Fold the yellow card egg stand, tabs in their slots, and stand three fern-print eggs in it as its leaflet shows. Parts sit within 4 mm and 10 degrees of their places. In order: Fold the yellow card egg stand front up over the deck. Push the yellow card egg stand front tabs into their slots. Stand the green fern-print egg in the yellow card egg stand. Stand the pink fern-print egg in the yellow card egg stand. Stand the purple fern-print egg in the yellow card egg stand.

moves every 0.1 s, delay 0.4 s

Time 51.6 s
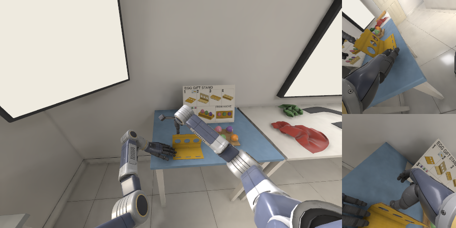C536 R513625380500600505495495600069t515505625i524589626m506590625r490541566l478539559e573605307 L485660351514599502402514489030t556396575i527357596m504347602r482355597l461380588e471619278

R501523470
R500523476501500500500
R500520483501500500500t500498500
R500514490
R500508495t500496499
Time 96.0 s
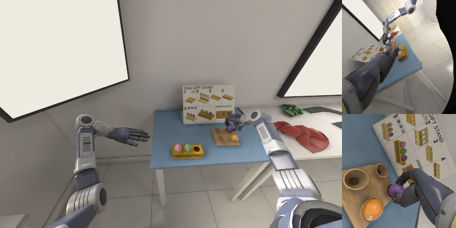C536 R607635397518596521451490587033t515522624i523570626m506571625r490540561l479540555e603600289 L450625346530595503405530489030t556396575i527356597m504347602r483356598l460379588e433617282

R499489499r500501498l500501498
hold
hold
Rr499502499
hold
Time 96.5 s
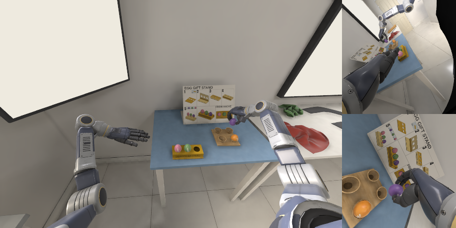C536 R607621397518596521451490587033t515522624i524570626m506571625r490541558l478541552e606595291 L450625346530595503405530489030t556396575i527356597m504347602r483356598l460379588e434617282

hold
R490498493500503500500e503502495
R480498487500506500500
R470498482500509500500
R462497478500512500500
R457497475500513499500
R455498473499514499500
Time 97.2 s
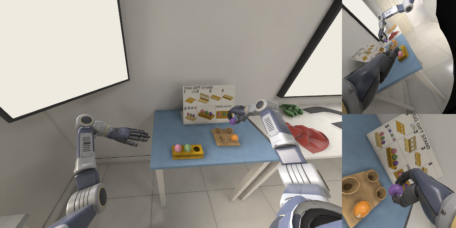C536 R606620396518596521453490588033t515522624i524570626m506571625r489543556l478542551e606595290 L450625346530595503405530489030t556396575i527356597m504347602r483356598l460379588e433617282

R454498473499515500500e491510502
R453497474499515500500e489507507
R453497473499515500500e485506513
R453498473499515499500e482505517
R454498473499515499500e479502521
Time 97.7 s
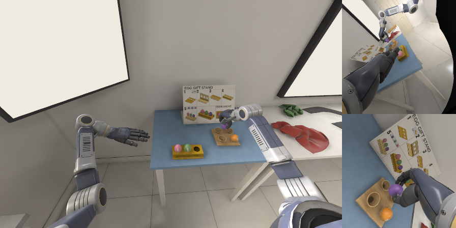C536 R586620384523596516473490596033t515522624i524570626m506571625r489543556l478542551e605604284 L450625347530595503405530489030t556396575i527356597m504347602r483356598l460379588e434616282

R454498473499515500500e476500524
R454499473499515500500e471499527
R456501475498514499500e468499526
R467512481498510499500e474503515
R480524488499506499500t502511498i498493498e484509502
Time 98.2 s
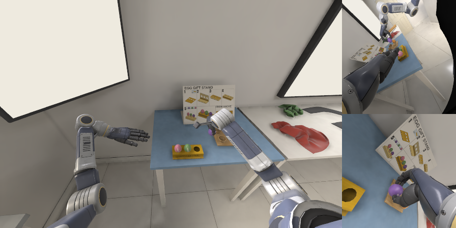C536 R561618370527596509501490600033t515522624i524570626m506571625r489543556l478542551e597607290 L450625347530595503405530489030t556396575i527356597m504347602r483356598l460379588e434616282

R492525494e493511495
R498519498499501500500e498508494
R500510499
R500503499
hold
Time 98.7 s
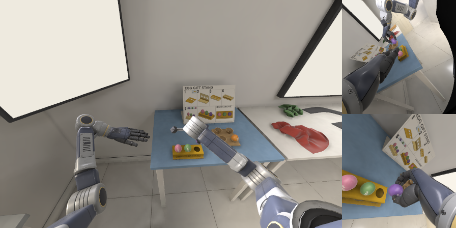C536 R542624358529596502522491597033t516522624i524570626m506571625r489543556l478542551e584610298 L450625347530595503405530489030t556396575i527356597m504347602r483356598l460379588e434616282

R500500499
hold
hold
hold
Rt500511498i500494499
hold
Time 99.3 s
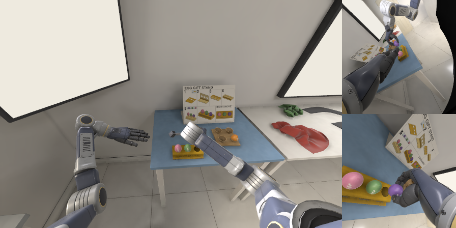C536 R541629358529596501523492597033t516522624i523570625m506571625r489543556l478542551e584612296 L450625347530595503405530489030t556396575i527356597m504347602r483356598l460379588e434616282

hold
R501499499
hold
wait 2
R500507499
R500514499
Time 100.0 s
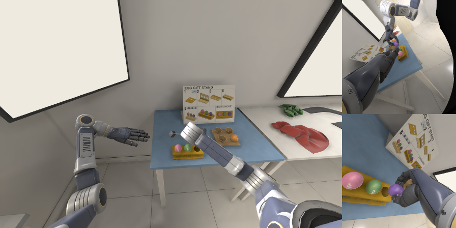C536 R542629358529596501523492597033t516522624i524570625m506571625r489543556l478542551e584612296 L450625347530595503405530489030t556396575i527356597m504347602r483356598l460379588e434616282

R500516499
R500514500501500500500
R500512499
R500510499
R500507499
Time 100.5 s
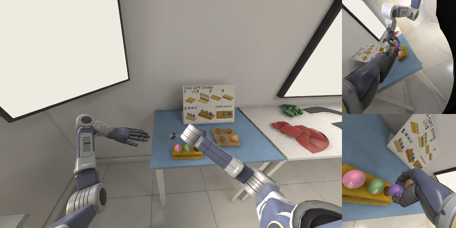C536 R542633358529596501523492597033t516522624i524570625m506571625r489543556l478542551e584613294 L450625347530595503405530489030t556396575i527356597m504347602r483356598l460379588e434616282

R500505499
hold
Rt500508498i499495499m500497499
Rt500503500i500498500m500499500
Rt500499500i500501500m500501500
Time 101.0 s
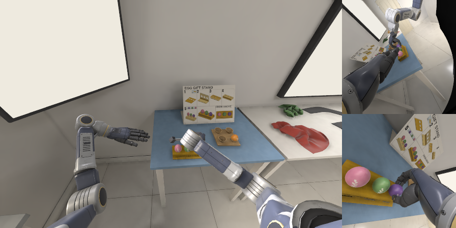C536 R542639358529596501523492597033t516522624i524570625m506571625r489543556l478542551e584616291 L450625347530595503405530489030t556396575i527356597m504347602r483356598l460379588e434617282

Rt500498500i500502500m500502500
Rt500497500i500503500m500503500
Rt500496500i500504500m500504500
R500500499t500492500i500510500m500509500r500498504l501498503
Ri500508500m500507500r500499504l501497504
Rr500498507l500499504
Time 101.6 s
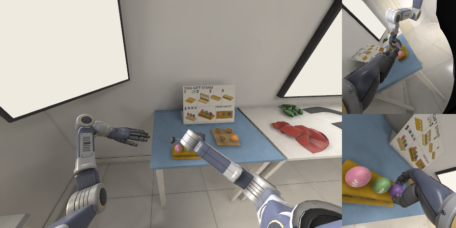C536 R542640358529596501523492597037t515520624i524572626m506573625r489543556l478542551e584617291 L450625347530595503405530489030t556396575i527356597m504347602r483356598l460379588e434617282

Rr500500504l500499502
Rr500500504l500500502
Rr500500502
Rr500500502l501500502
Rr500500502
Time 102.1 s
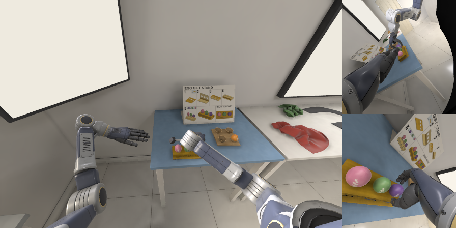C536 R541640358529596501523492597054t515512624i524581626m506581626r490541561l478540555e584617291 L450625347530595503405530489030t556396575i527356597m504347602r483356598l460379588e434617282

Rl501500502
R500498499t500499500i500501500m500501500r500499501
R500490499l500500502
R500480499t500497500i500503500m500503500e502490511
R500469499
R501462498
R504458491
R508457484e506482512
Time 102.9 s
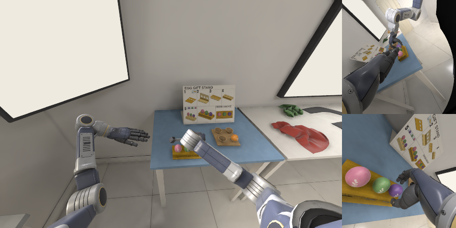C536 R542638358529596501523492597055t515511624i524582626m507582626r490540566l479539559e583616292 L450625347530595503405530489030t556396575i527356597m504347602r483356598l460379588e434616282

R513466478e523470510
R516477473500500500500e541451507
R519483470e545445500
R520484468e540450493
R518485469e530458490
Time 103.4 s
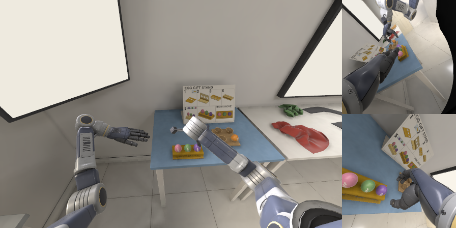C536 R543618355529596502523491597060t515509624i524584626m507584626r490540566l478539560e585608299 L450625346530595503405530489030t556396575i527356597m504347602r483356598l460379588e434616282

R514488475e520470490
R509492483e513481492
R504496492e507487496
R501498497e503489499
Re502491500
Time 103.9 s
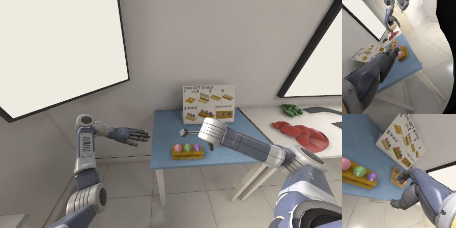C536 R553608340529596502523491597060t515509624i524584626m507584626r490540566l478539560e605583298 L450625347530595503405530489030t556396575i527356597m504347602r483356598l460379588e434617283

Re502492500
hold
hold
hold
hold
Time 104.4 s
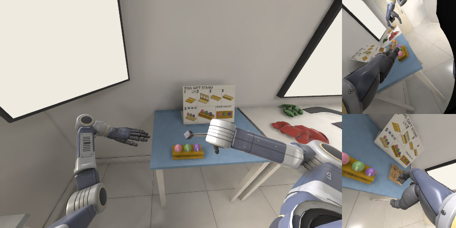C536 R555606335529596502523491597060t515509624i524584626m507584626r490540566l478539560e610575295 L450625347530595503405530489030t556396575i527356597m504347602r483356598l460379588e434616282

hold
hold
hold
hold
hold
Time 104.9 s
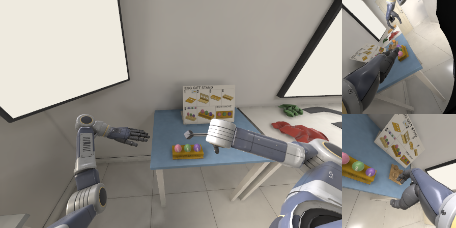C536 R555606335529596502523491597060t515509624i524584626m507584626r490540566l478539560e610574295 L450625347530595503405530489030t556396575i527356597m504347602r483356598l460379588e434616282

hold
hold
hold
hold
hold
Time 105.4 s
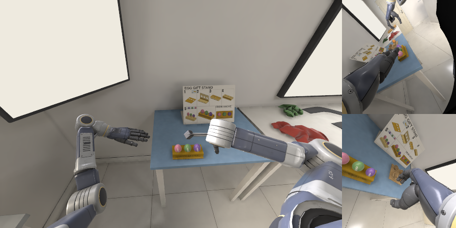C536 R555606335529596502523491597060t515509624i524584626m507584626r490540566l478539560e610574295 L450625347530595503405530489030t556396575i527356597m504347602r483356598l460379588e434616283

done
